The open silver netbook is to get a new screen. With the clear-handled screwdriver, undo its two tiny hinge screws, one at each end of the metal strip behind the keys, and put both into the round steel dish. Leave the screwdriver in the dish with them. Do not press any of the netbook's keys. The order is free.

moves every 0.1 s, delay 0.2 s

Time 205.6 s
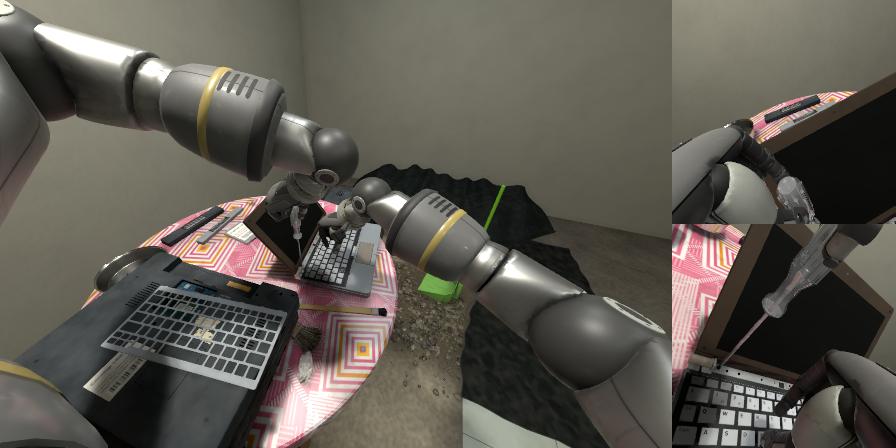C538 R496594353500600500429500570007t513525605i513553606m506537562r492534555l482533550e563555278 L477565347504594533597504476007t514476604i515449606m505462552r491464547l482465543e426501315

L500502501499512500500
L499502501500517499500
L499502500500519499500
L499502500500519500500
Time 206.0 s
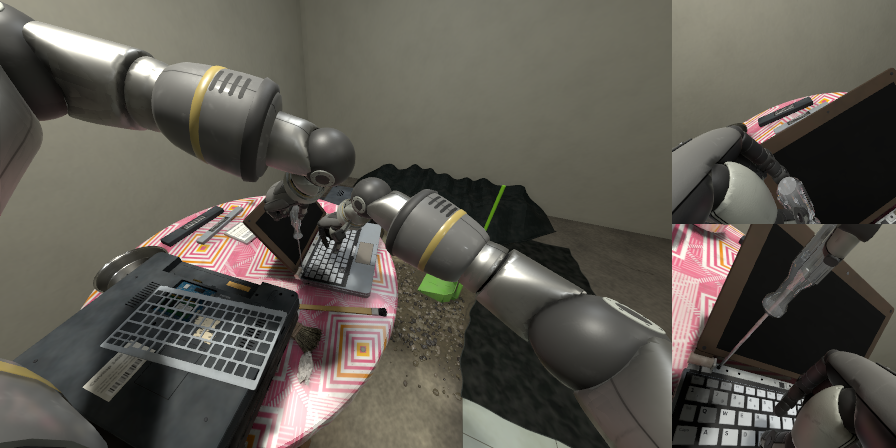C538 R496594353500600500429500570007t513525605i513553606m506537562r492534555l482533550e563555278 L477565347508595531593504464008t514476604i515449606m505462552r491464547l482465543e421500313

L499501501500518500500
L499501501500519499500
L499502501500519499500
L499501500500519500500t500482494i501515494
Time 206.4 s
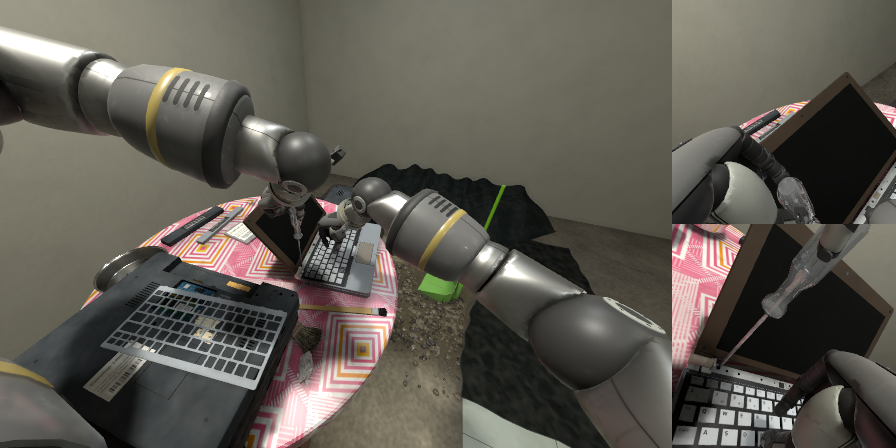C538 R496594353500600500429500570007t513525605i513553606m506537562r492534555l482533550e563555278 L477565347517595528579504439007t518476604i514450605m505462552r491464547l482465543e413501309

L500501500500519500500
L500501501499519499500
L499501501499519500500t498482494
L499501501500519500500
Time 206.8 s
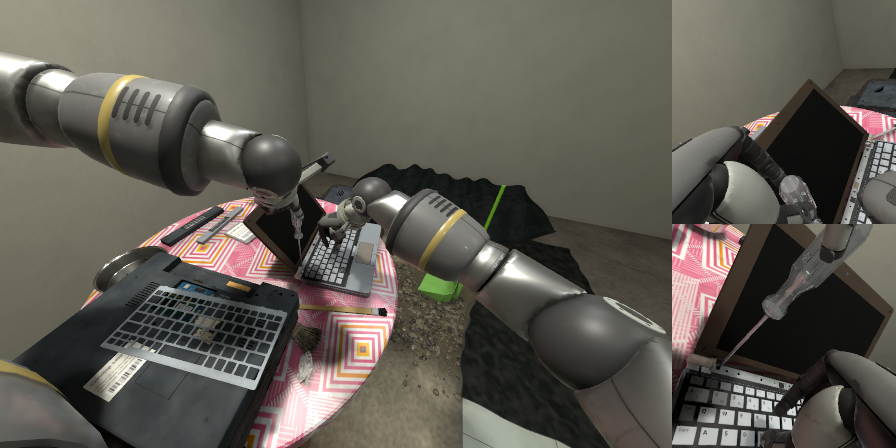C538 R496594353500600500429500570007t513525605i513553606m506537562r492534555l482533550e563555278 L477565347524595522557504418007t520476604i513450605m505462552r491464547l482465543e403505304

L500501501500518499500
L500501501500518499500t497482494
L500501501500519500500
L500501501500519500500
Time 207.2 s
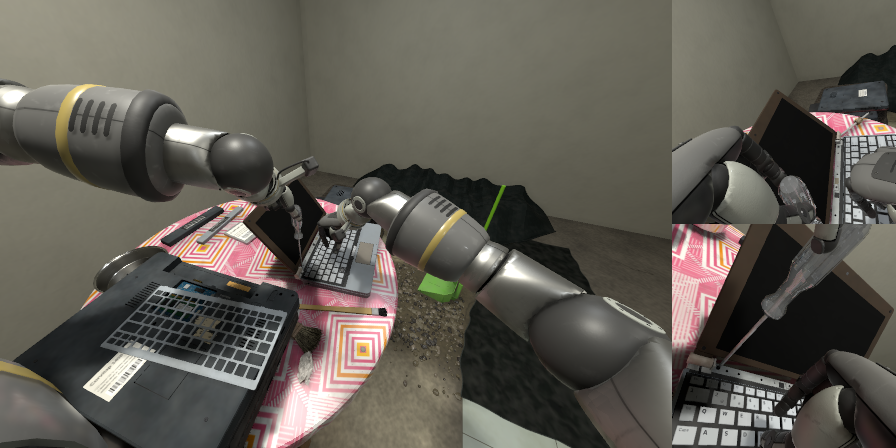C538 R496594353500600500429500570007t513525605i513553606m506537562r492534555l482533550e563555278 L477565348530595514532504405007t519476604i513450605m505462552r491464547l482465543e395509299

L500501501500519500500
L500501501499519500500
L500501501499519500500
L500501501500519500500t498482494i503516494
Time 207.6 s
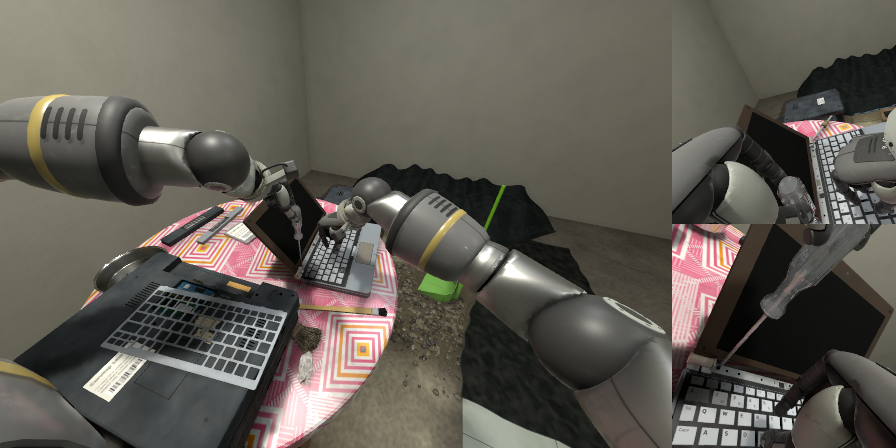C538 R496594353500600500429500570007t513525605i513553606m506537562r492534555l482533550e563555278 L477565348532595505503504400007t517476604i513450605m505462552r491464547l482465543e389514294

L500501501500519500500
L500501502500519500500
L500501501500519500500
L500501501500519500500t498483494
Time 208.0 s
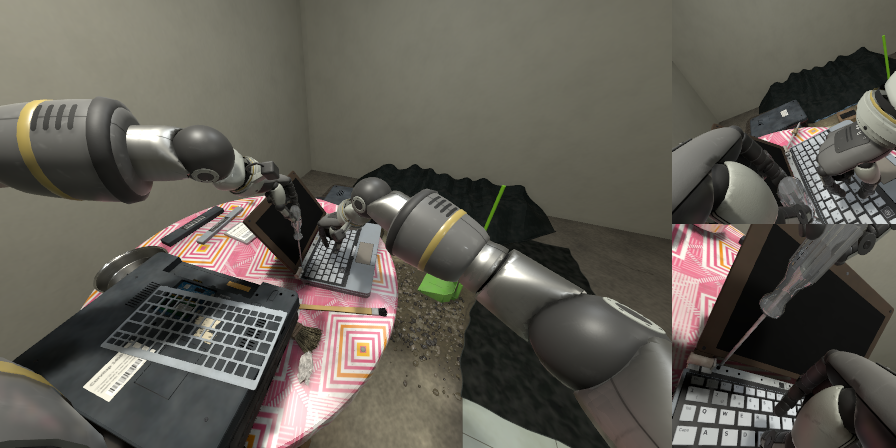C538 R496594353500600500429500570007t513525605i513553606m506537562r492534555l482533550e563555278 L477565348532595495474504404007t516476604i513449605m505462552r491464547l482465543e386516291

L500500501500519500500
L501500501499519500500
L501500501500519500500
L501501501500519500500
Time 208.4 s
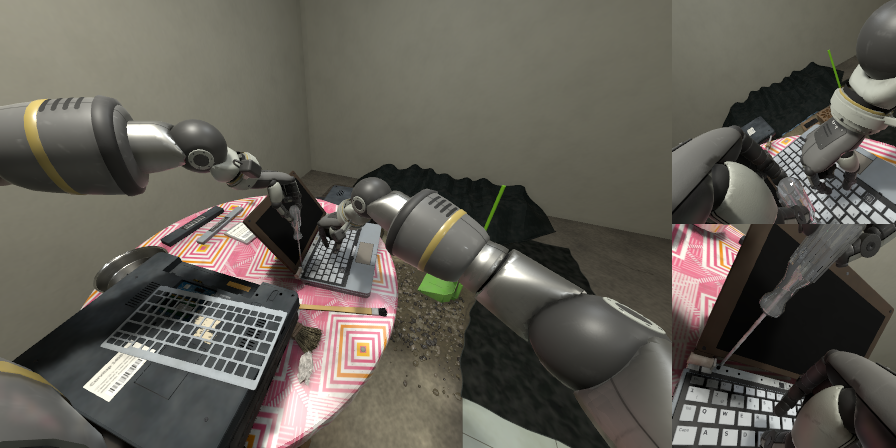C538 R496594353500600500429500570007t513525605i513553606m506537562r492534555l482533550e563555278 L477565348530594486447504415007t514476604i513449605m505462552r491464547l482465543e386516291

L501501501500519500500
L501501501500519500500
L500501500500519500500
L501500500500519500500
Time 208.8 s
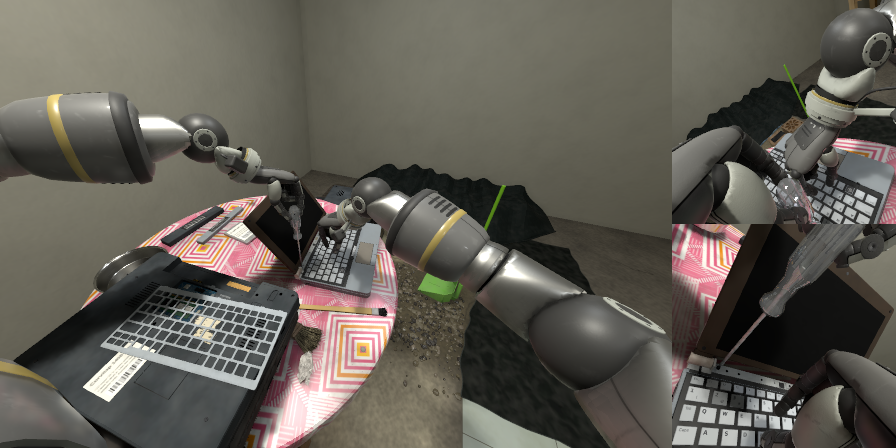C538 R496594353500600500429500570007t513525605i513553606m506537562r492534555l482533550e563555278 L477565348525594478425504434007t513476604i514449605m505462552r491464547l482465543e389515294

L501501501500519500500
L501501501500514500500
L500501500500506500500
hold
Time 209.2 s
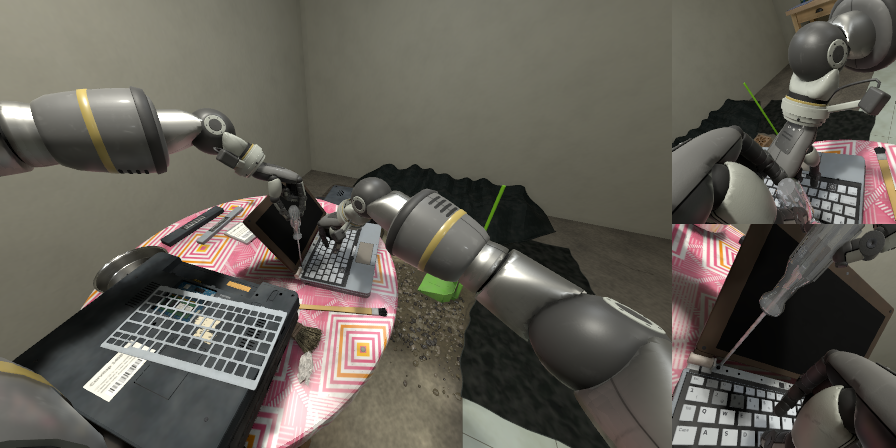C538 R496594353500600500429500570007t513525605i513553606m506537562r492534555l482533550e563555278 L477565348517594472410504457007t513475604i514449605m505462552r491464547l482465543e393515299

hold
hold
L500500500501500500500
hold
L500501500500505500500
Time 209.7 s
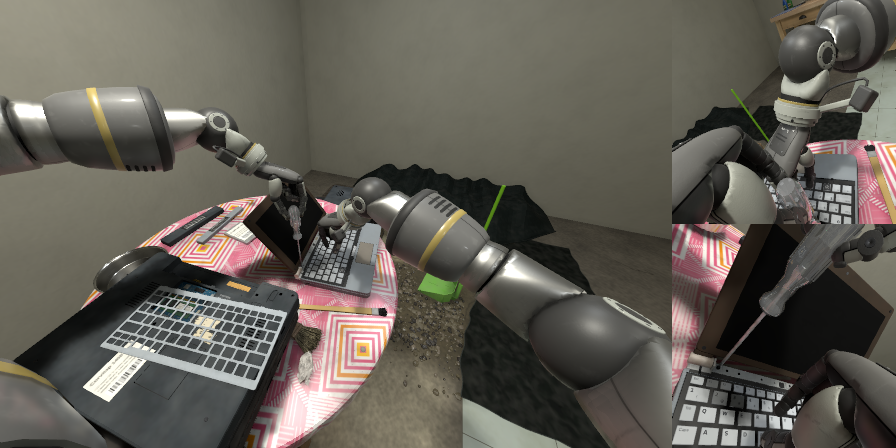C538 R496594353500600500429500570007t513525605i513553606m506537562r492534555l482533550e563555278 L477565348517594471409504460007t513476604i514449605m505462552r491464547l482465543e393515299

L501500500500513500500
L501500500500517500500
L501501500500518500500
L501501500500518500500
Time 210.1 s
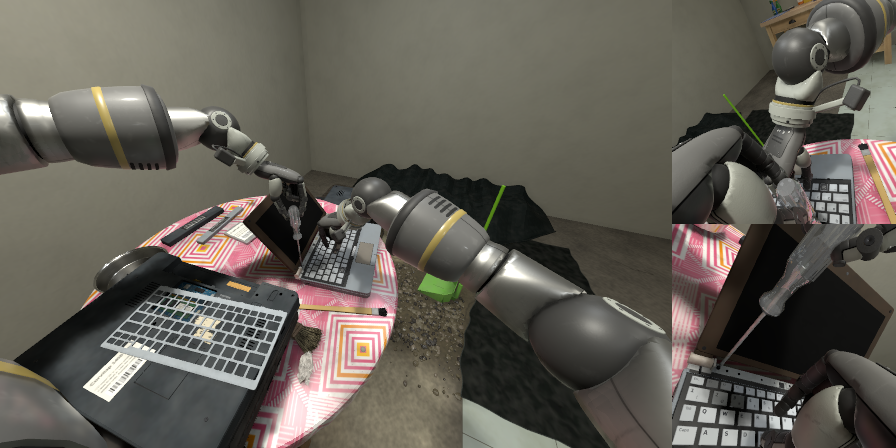C538 R496594353500600500429500570007t513525605i513553606m506537562r492534555l482533550e563555278 L477565348513595470404504472007t513476604i514449605m505462552r491464547l482465543e396514302

L502500500500518500500
L501500500500518500500
L501501500500518500500
L501501500500518500500
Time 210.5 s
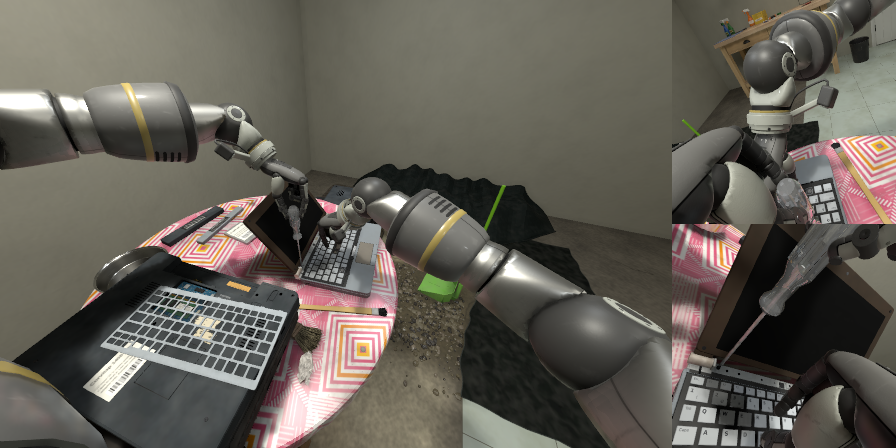C538 R496594353500600500429500570007t513525605i513553606m506537562r492534555l482533550e563555278 L478565348504595468400504499007t513475604i514449605m505462552r491464547l482465543e403514307

L501501500500518501500
L501501500500518501500
L501501500500518500500
L501501500500518500500
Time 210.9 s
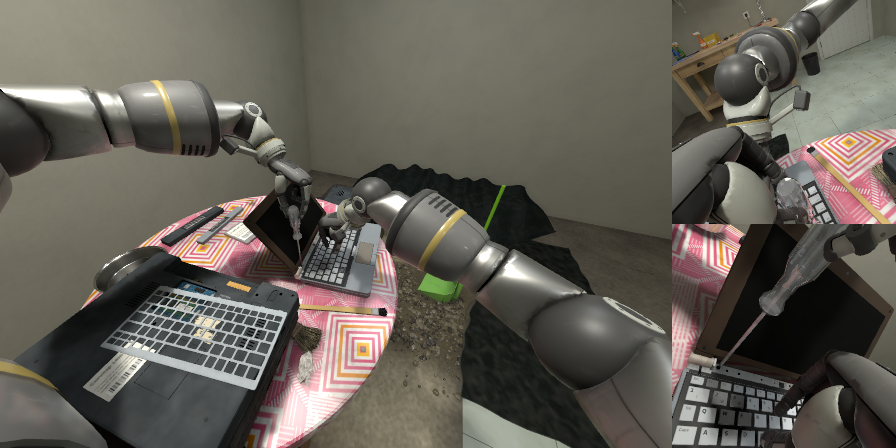C538 R496594353500600500429500570007t513525605i513553606m506537562r492534555l482533550e563555278 L478565348495595468404504527007t513475604i514449605m505462552r491464547l482465543e411514312

L501501499500518500500
L501501499500518500500
L500501499500518501500
L501501500500518501500
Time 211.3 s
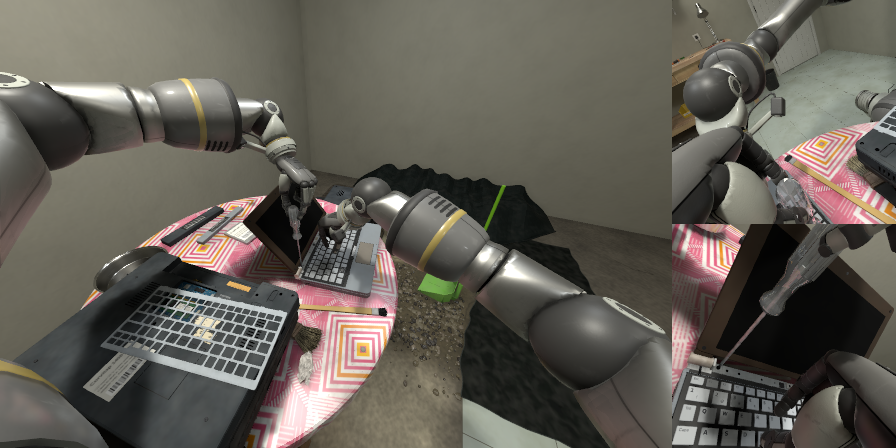C538 R496594353500600500429500570007t513525605i513553606m506537562r492534555l482533550e563555278 L478565348487595470415504552007t513475604i514449605m505462552r491464547l482465543e419514316

L501501500500518500500
L501501499500517500500
L500501499500517500500
L500501499500518500500
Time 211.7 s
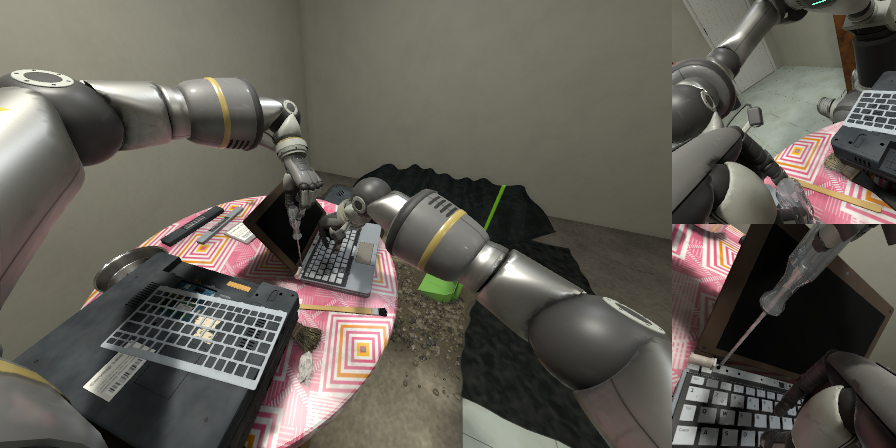C538 R496594353500600500429500570007t513525605i513553606m506537562r492534555l482533550e563555278 L478565347479595475432504574007t513475604i514449605m505462552r491464547l482465543e426514319

L500501499500518500500
L500501500501518501500
L501501499501518501500
L501501499500518500500
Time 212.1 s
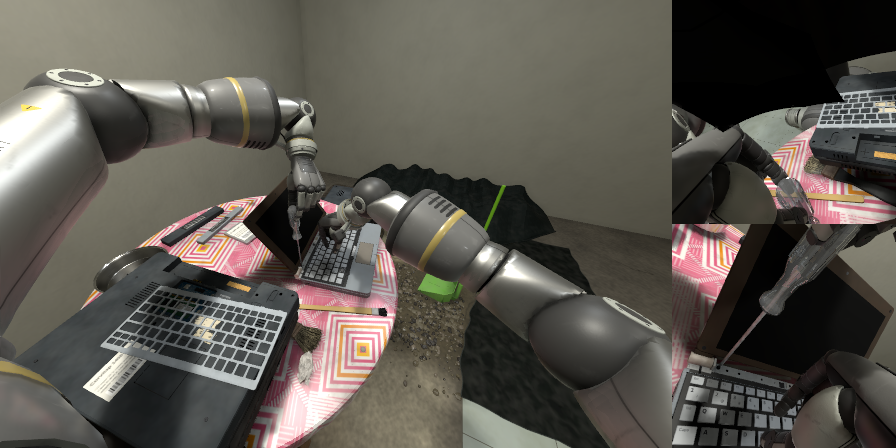C538 R496594353500600500429500570007t513525605i513553606m506537562r492534555l482533550e563555278 L478565347473595482455504589007t513475604i514449605m505462552r491464547l482465543e433513320

L500501499500518500500
L500501500500518500500
L500501499500518500500
L500501499500518500500
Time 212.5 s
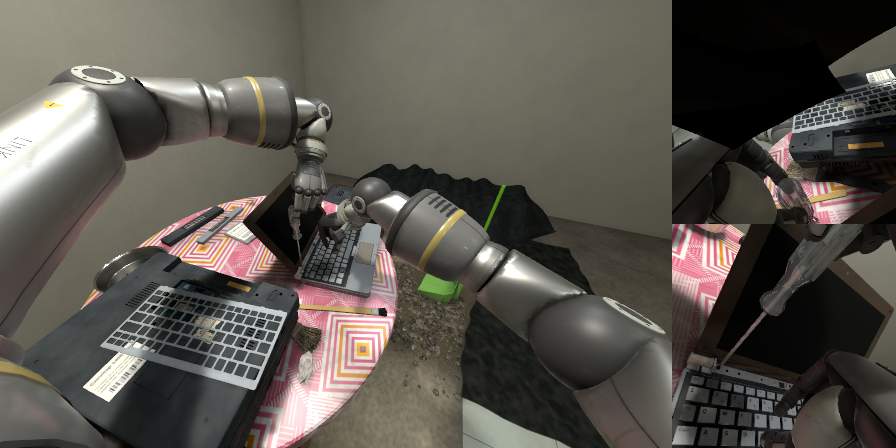C538 R496594353500600500429500570007t513525605i513553606m506537562r492534555l482533550e563555278 L478565347469595490481504598007t513475604i514449605m505462552r491464547l482465543e437513321

L500501499501518500500
L500501499501513500500t502483494
L499501500500506500500
hold
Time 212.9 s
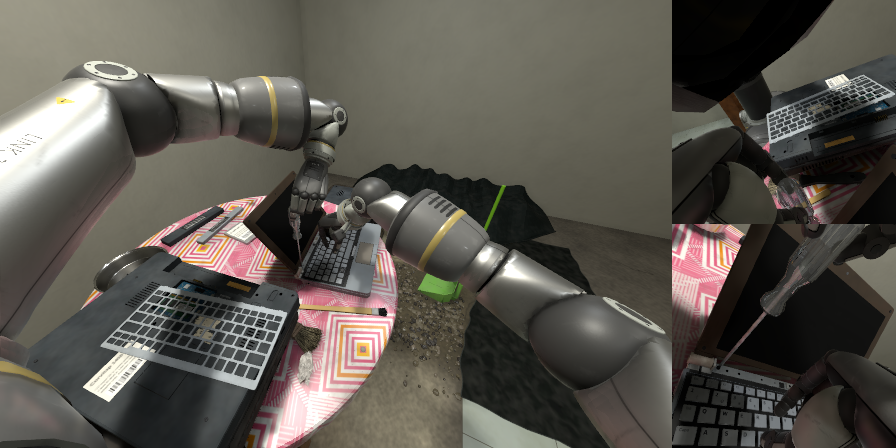C538 R496594353500600500429500570007t513525605i513553606m506537562r492534555l482533550e563555278 L478565347468595499508504600007t513475604i514449605m505462552r491464547l482465543e440512321

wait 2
L500502500
hold
L501503500500494501500
L501503501500487501500
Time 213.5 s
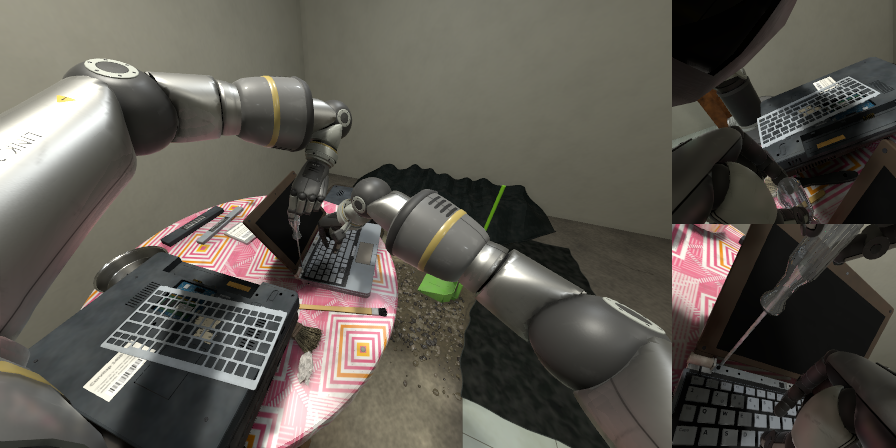C538 R496594353500600500429500570007t513525605i513553606m506537562r492534555l482533550e563555278 L478565347468595500511504599007t514475604i514449605m505462552r491464547l482465543e440512322

L500503502500482500500
L499503502500481499500
L499503501500480500500
L500503501500480500500
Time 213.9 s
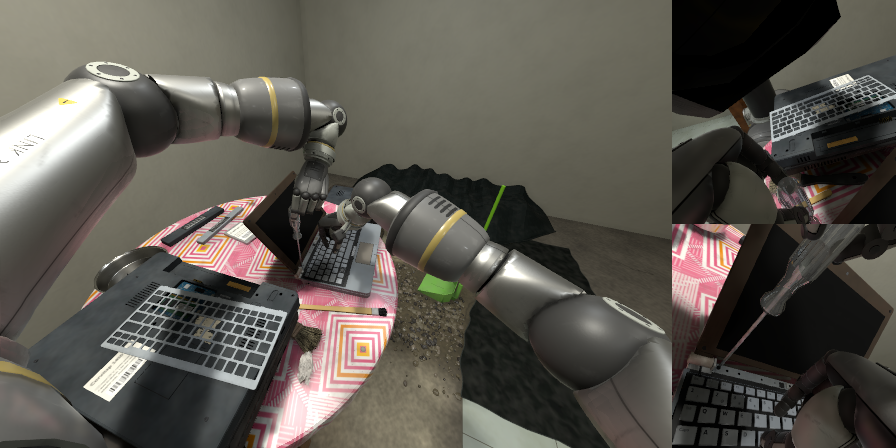C538 R496594353500600500429500570007t513525605i513553606m506537562r492534555l482533550e563555278 L478565347468594493492504600007t514475604i514449605m505462552r491464547l482465543e438513322

L499503502500480500500
L499504502500480500500
L499503501500480500500
L499503501500480500500
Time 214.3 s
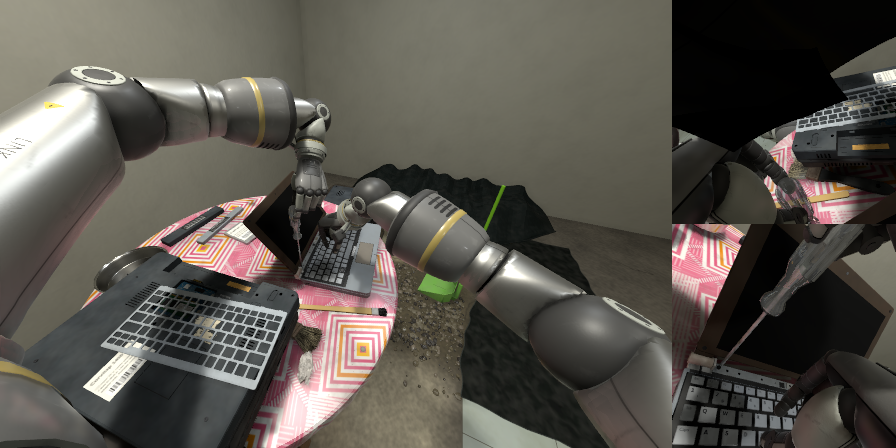C538 R496594353500600500429500570007t513525605i513553606m506537562r492534555l482533550e563555278 L478565347471594484464504593007t513475604i514449605m505462552r491464547l482465543e434514321

L499503502500481500500
L499503502500481500500
L499504501500480500500
L499503501500480500500t506483495
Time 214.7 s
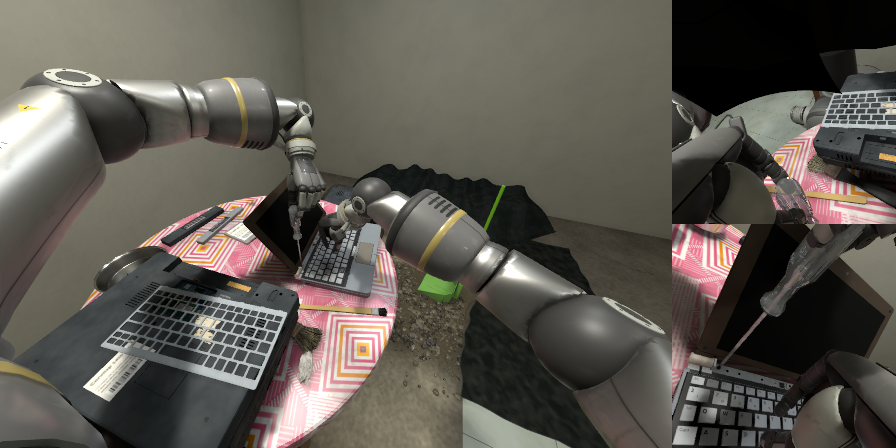C538 R496594353500600500429500570007t513525605i513553606m506537562r492534555l482533550e563555278 L478565348476594477439504579007t511475604i514449605m505462552r491464547l482465543e427514319

L498503501500480500500
L499503501500480500500
L499503501500480500500
L499503501500480500500
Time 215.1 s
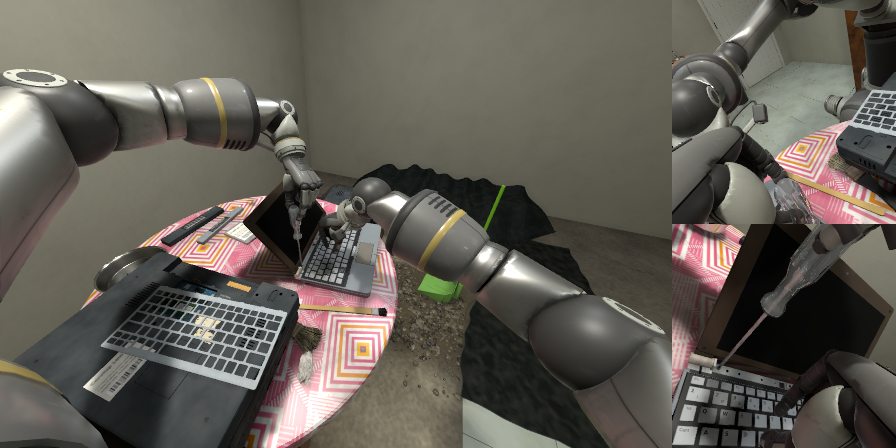C538 R496594353500600500429500570007t513525605i513553606m506537562r492534555l482533550e563555278 L478565348484594472419504559007t511475604i514449605m505462552r491464547l482465543e420514316

L498503501500480500500
L498503501500479499500t508483495
L498503500500479499500
L498503500500480500500
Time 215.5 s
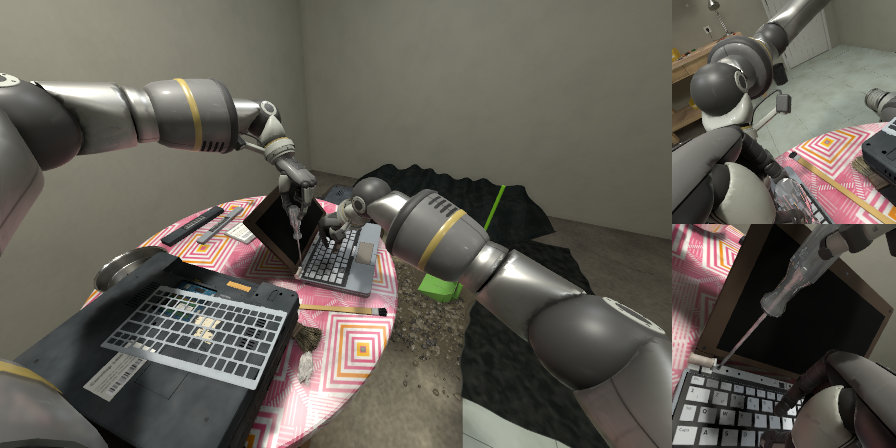C538 R496594353500600500429500570007t513525605i513553606m506537562r492534555l482533550e563555278 L478565348492595469406503533007t510475604i514449605m505462552r491464547l482465543e411514312

L499504501500480500500
L499504501499480500500
L498503500499480500500t509482494
L498504500500480500500
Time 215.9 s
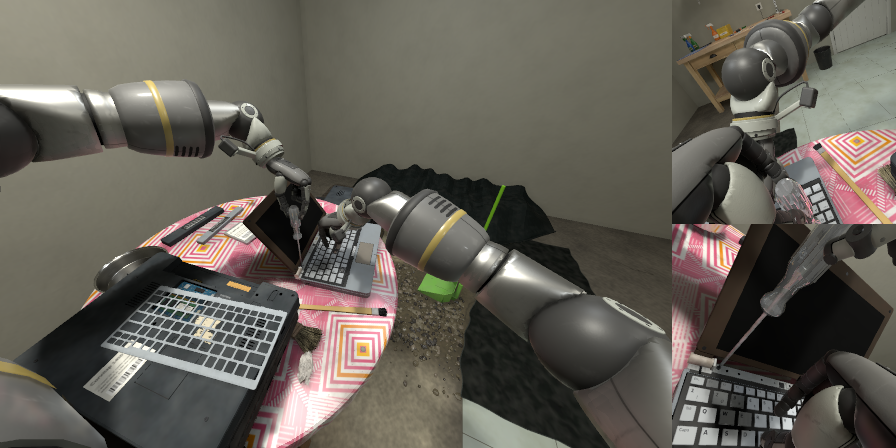C538 R496594353500600500429500570007t513525605i513553606m506537562r492534555l482533550e563555278 L478565348502595468400504505007t511475604i514449605m505462552r491464547l482465543e403514307

L499504500500480500500
L499504500500480500500
L498504500500480499500
L498504500499480499500
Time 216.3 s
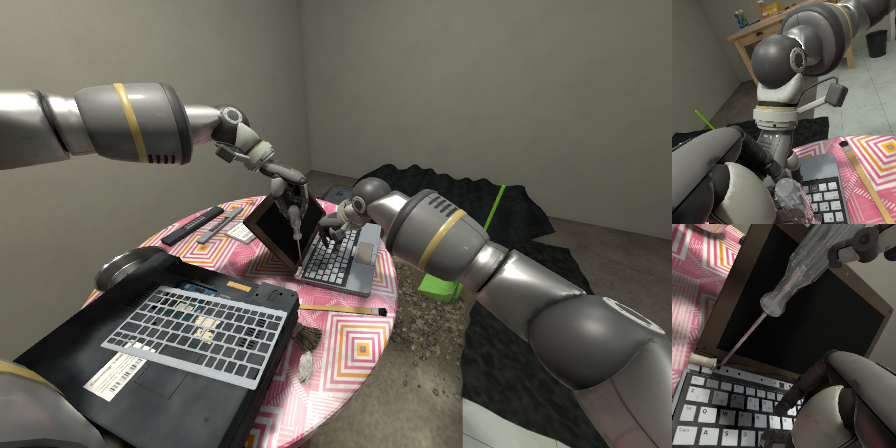C538 R496594353500600500429500570007t513525605i513553606m506537562r492534555l482533550e563555278 L478565348511595470403503477007t511475604i514449605m505462552r491464547l482465543e397514302

L499504500499480500500t510482494
L499504500500480500500
L499504499500485500500
L499504499499492500500
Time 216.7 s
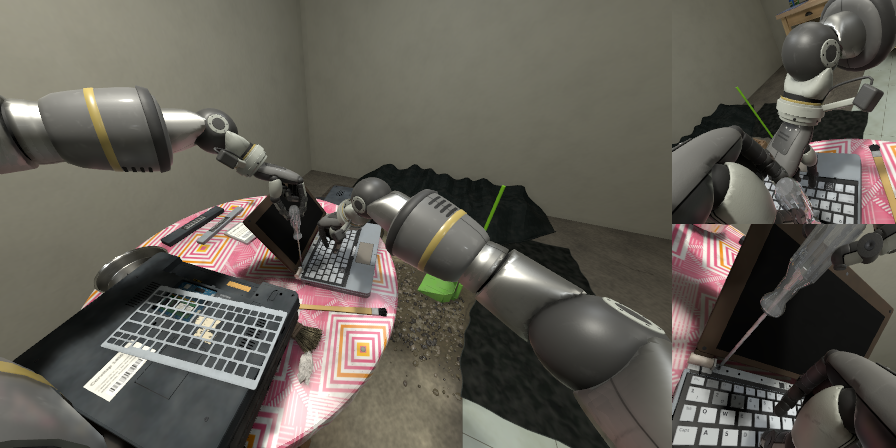C538 R496594353500600500429500570007t513525605i513553606m506537562r492534555l482533550e563555278 L478565348519595474413504450007t512475604i514449605m505462552r491464547l482465543e391514297

L500504500
hold
hold
hold
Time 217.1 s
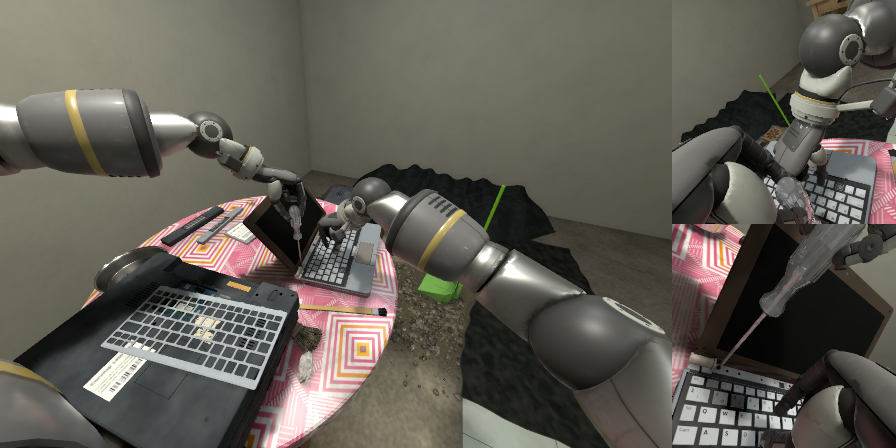C538 R496594353500600500429500570007t513525605i513553606m506537562r492534555l482533550e563555278 L477565348522595476419504442007t513475604i514449605m505462552r491464547l482465543e390514296

hold
hold
hold
hold
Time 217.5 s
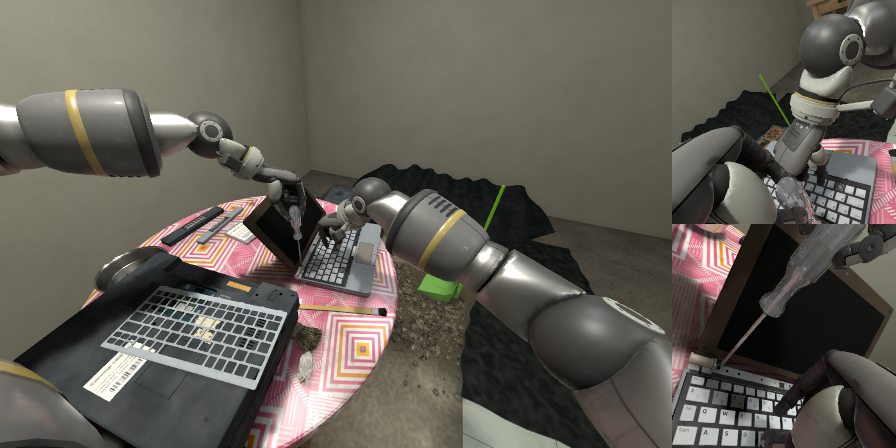C538 R496594353500600500429500570007t513525605i513553606m506537562r492534555l482533550e563555278 L477565348522595476419504442007t513475604i514449605m505462552r491464547l482465543e390514296

hold
hold
hold
hold
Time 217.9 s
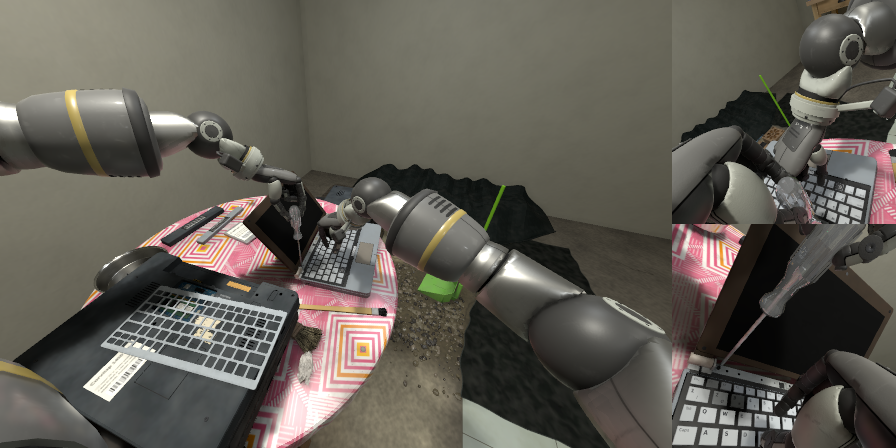C538 R496594353500600500429500570007t513525605i513553606m506537562r492534555l482533550e563555278 L477565348522595476419504442007t513475604i514449605m505462552r491464547l482465543e390514296

L499504500499496499500
L499504500499489499500
L499504500500483500500
L499504499500481500500
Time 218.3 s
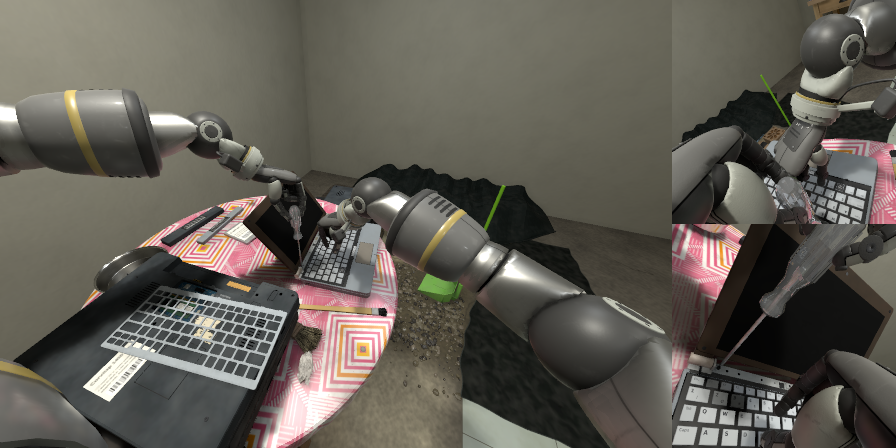C538 R496594353500600500429500570007t513525605i513553606m506537562r492534555l482533550e563555278 L477565348523594477421504439007t513475604i514449605m505462552r491464547l482465543e389514294

L499503499499481500500
L499503499499482500500
L499503499499482500500
L499504499499481500500
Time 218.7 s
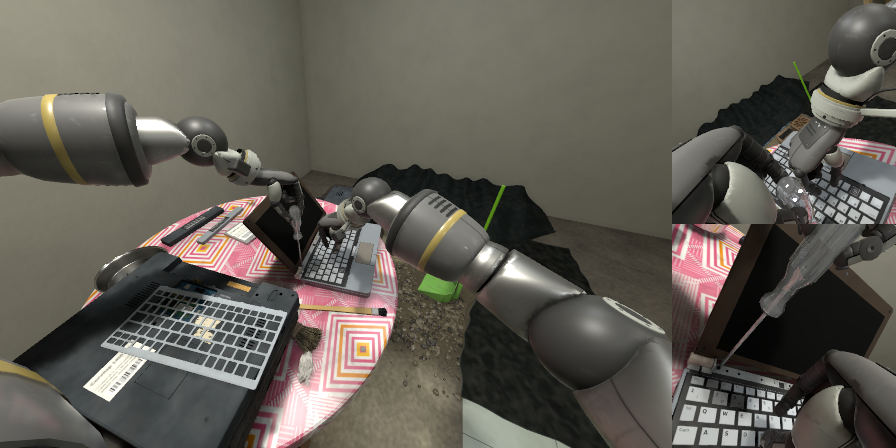C538 R496594353500600500429500570007t513525605i513553606m506537562r492534555l482533550e563555278 L477565348528595484440504420007t514475604i514449605m505462552r491464547l482465543e387514292

L499504499500481500500
L500504499500481500500
L499504500499481499500
L499504499499481500500
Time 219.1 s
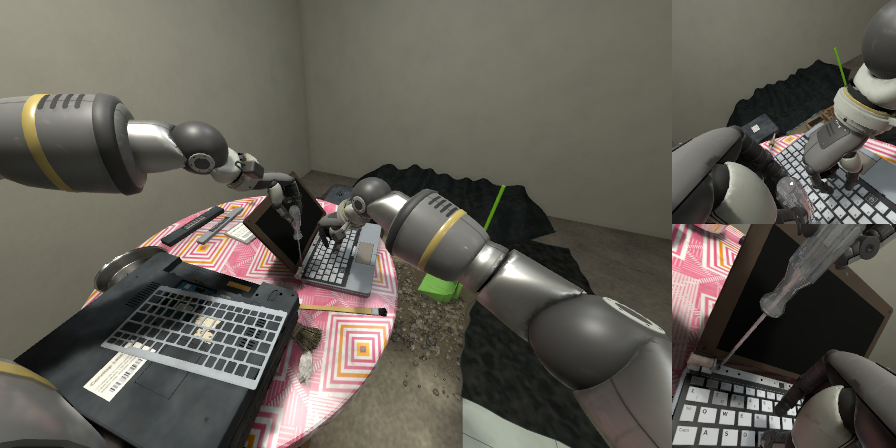C538 R496594353500600500429500570007t513525605i513553606m506537562r492534555l482533550e563555278 L477565348531595492463504407007t514475604i514449605m505462552r491464547l482465543e387513291

L500504499499481500500
L500504499500481500500
L500503499500481500500
L500504499499481500500
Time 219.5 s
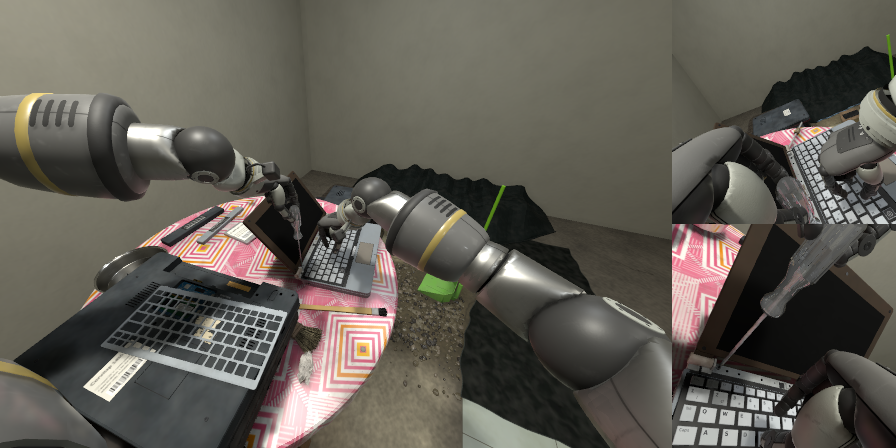C538 R496594353500600500429500570007t513525605i513553606m506537562r492534555l482533550e563555278 L477565348533595501489504401007t514475604i514449605m505462552r491464547l482465543e389511293

L500504499499481500500
L500503499499481500500
L500504499500481499500
L500504499500481499500
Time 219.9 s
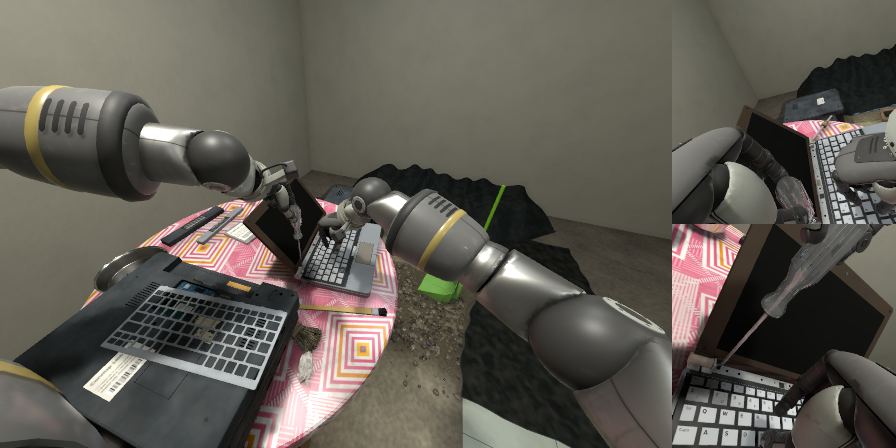C538 R496594353500600500429500570007t513525605i513553606m506537562r492534555l482533550e563555278 L477565348531595509516504401007t514475604i514449605m505462552r491464547l482465543e394506297

L500503499499485500500
L500503499499492500500
hold
hold
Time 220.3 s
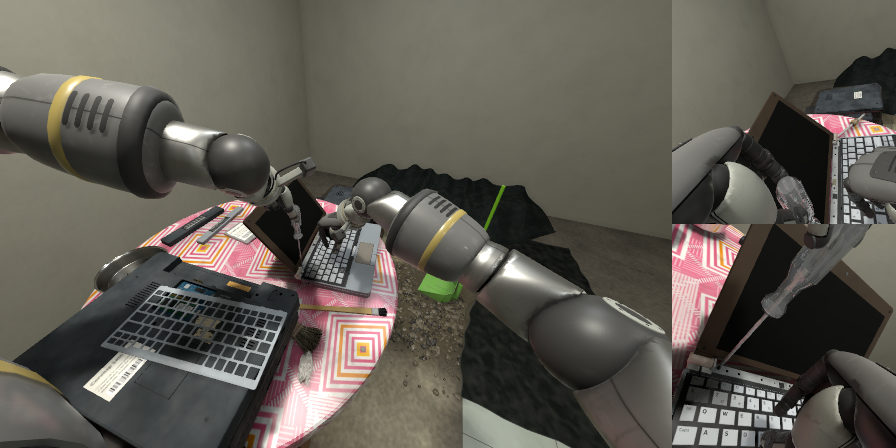C538 R496594353500600500429500570007t513525605i513553606m506537562r492534555l482533550e563555278 L477565348529594516538504408007t514475604i514449605m505462552r491464547l482465543e399502300

Lt500483495
L500500500500500500500
Lt497483494i502515494
L501500500
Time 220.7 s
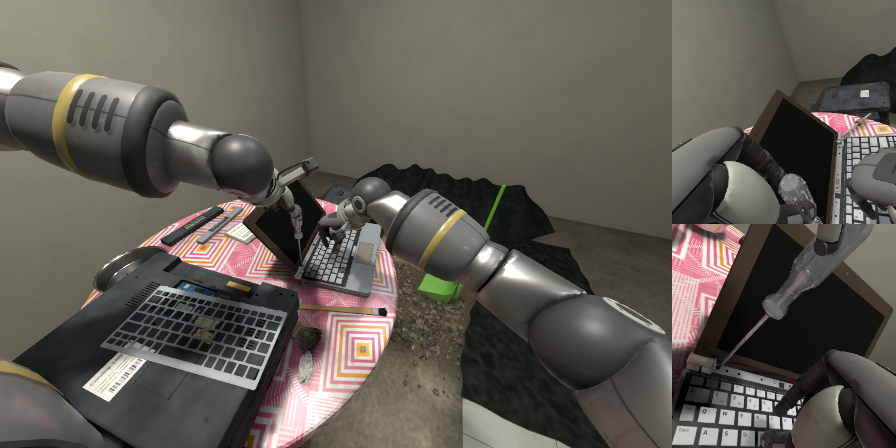C538 R496594353500600500429500570007t513525605i513553606m506537562r492534555l482533550e563555278 L477566348528594517539504408007t521475604i514450605m505462552r491464547l482465543e399502300

L501499499
L501498500
L500497500
L500496500t498483495i503516494
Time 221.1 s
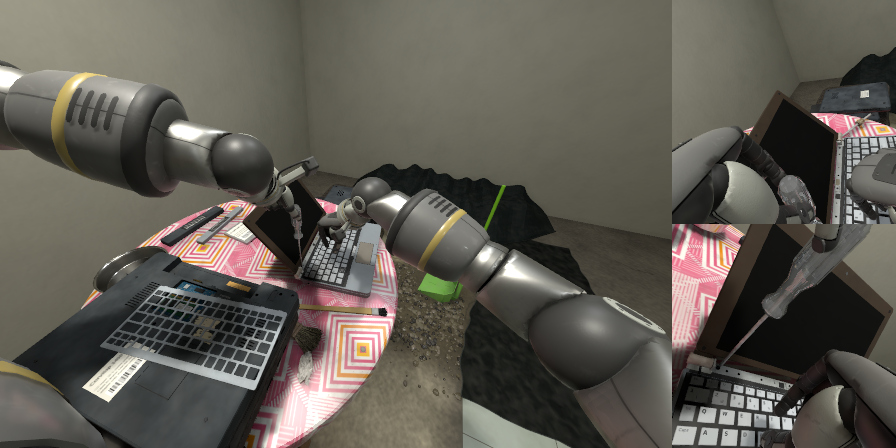C538 R496594353500600500429500570007t513525605i513553606m506537562r492534555l482533550e563555278 L477565347528594517539505408007t519475604i513450605m505462552r491464547l482465543e400502300

L500496500
L500496500t497484495
hold
hold
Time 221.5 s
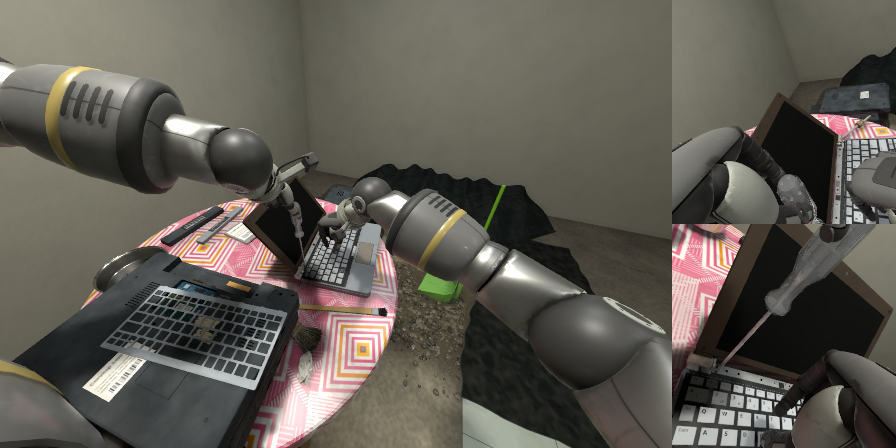C538 R496594353500600500429500570007t513525605i513553606m506537562r492534555l482533550e563555278 L477563347528594517539504408007t518475604i513449605m505462552r491464547l482465543e399501299

hold
L502486493500492502500t498480493i503520492
L502474485501485503500t499477491i504523489
L498478476501483502500i504524489
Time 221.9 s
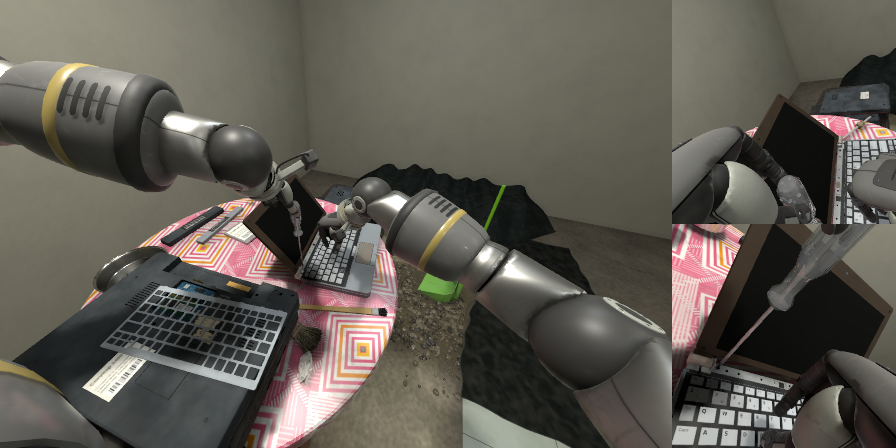C538 R496594353500600500429500570007t513525605i513553606m506537562r492534555l482533550e563555278 L477562347528595517541504409007t516475604i514449605m505462552r491464547l482465543e401499300

L491490471500482501500
L485496473500482501500
L481498479500482501500
L475500491500482500500
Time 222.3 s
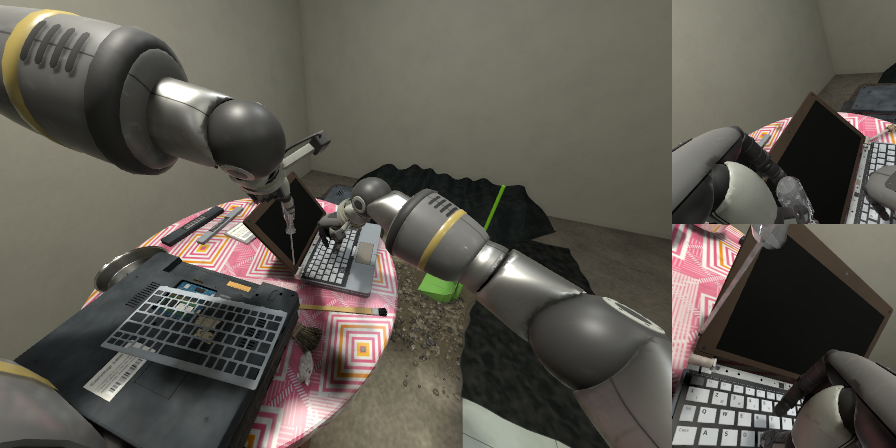C538 R496594353500600500429500570007t513525605i513553606m506537562r492534555l482533550e563555278 L474554337520595524563507423007t514475604i513449605m505462552r491464547l482465543e405492299

L472501502499482499500
L474502508496484496500
L477502510494487492500
L478503511493488490500
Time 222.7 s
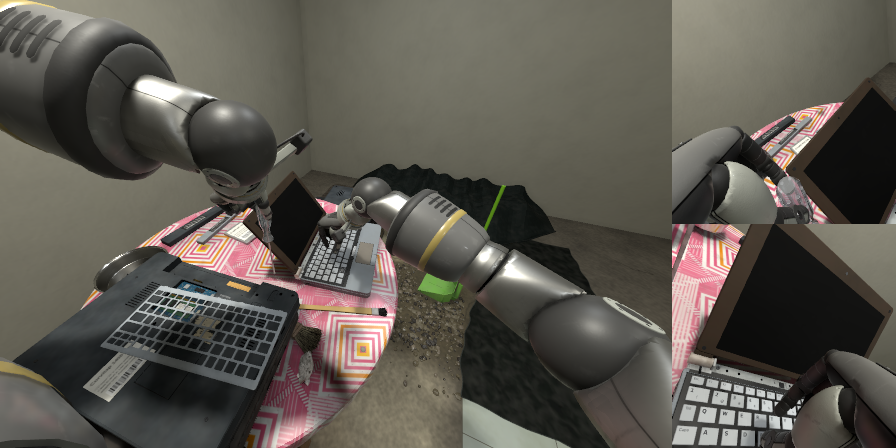C538 R496594353500600500429500570007t513525605i513553606m506537562r492534555l482533550e563555278 L463554334514595528582505443007t514475604i513449605m505462552r491464547l482465543e400494297

L479504510493489489500
L480504509493489489500
L479506508493488489500
L479507508493488489500
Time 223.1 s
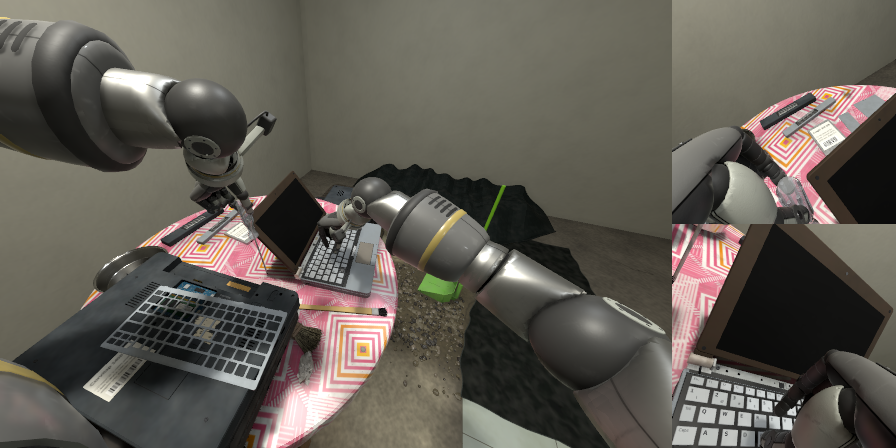C538 R496594353500600500429500570007t513525605i513553606m506537562r492534555l482533550e563555278 L454556338525595521590486459007t514475604i513449605m505462552r491464547l482465543e390504291

L480508507493489489500
L480509505493489489500t500477491
L480510504493488489500
L481511503493488489500
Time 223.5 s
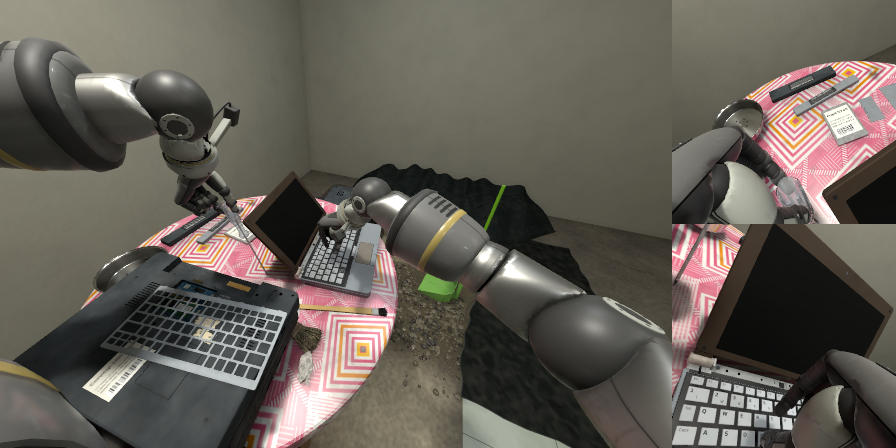C538 R496594353500600500429500570007t513525605i513553606m506537562r492534555l482533550e563555278 L445559341538591517591466478007t514475604i513449605m505462552r491464547l482465543e383515286

L482511502492489489500
L483512501492489489500
L483513501493488489500
L484514500493488489500
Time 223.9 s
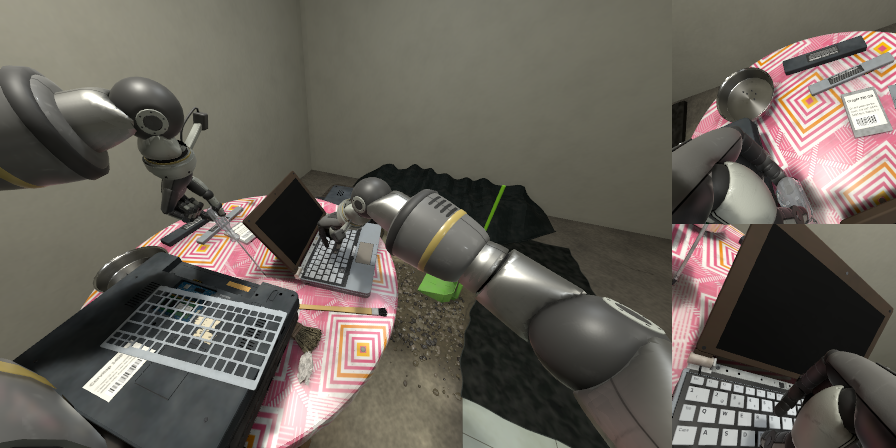C538 R496594353500600500429500570007t513525605i513553606m506537562r492534555l482533550e563555278 L437563342551585514586449499007t513475604i513449605m505462552r491464547l482465543e378526281

L486515499493488489500
L487516498493489489500
L488517500493490488500
L491521509494495486500
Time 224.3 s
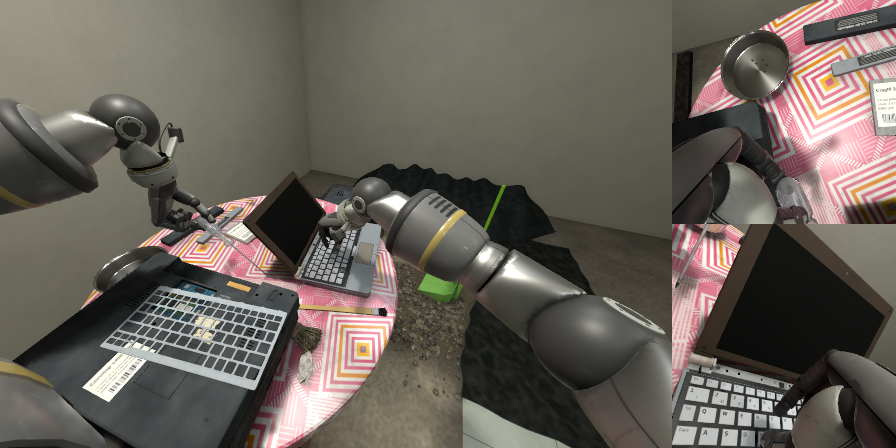C538 R496594353500600500429500570007t513525605i513553606m506537562r492534555l482533550e563555278 L431570342562577516574436520007t513475604i513449605m505462552r491464547l482465543e376537276

L496527518495501485500
L501531524496504484500
L504532527497504484500
L504529527498504485500e518454531
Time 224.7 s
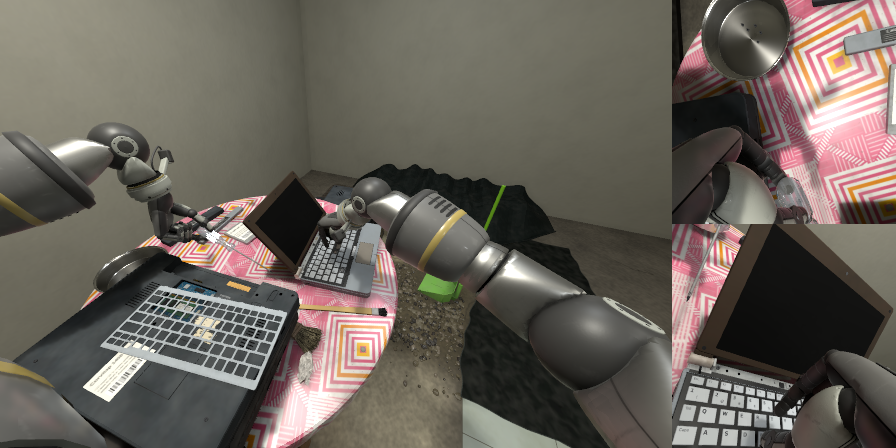C538 R496594353500600500429500570007t513525605i513553606m506537562r492534555l482533550e563555278 L429580347577563512557424529007t513475604i513449605m505462552r491464547l482465543e377536277

L504524523499503488500e524465533
L504515514499502493500e517486521
L502504505e507496508
hold
